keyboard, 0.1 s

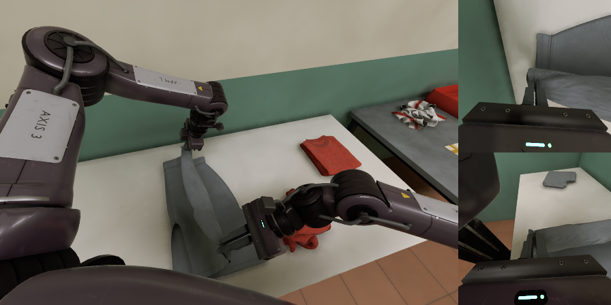R -6 439 102, -82 54 -22, -25 1 97, 6. L -170 509 474, -44 88 18, 24 31 -92, 3. Base. Head 14 49. Camera 645, 0 75 66, 100 0 0

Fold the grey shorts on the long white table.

R> a1 f1 L> x2
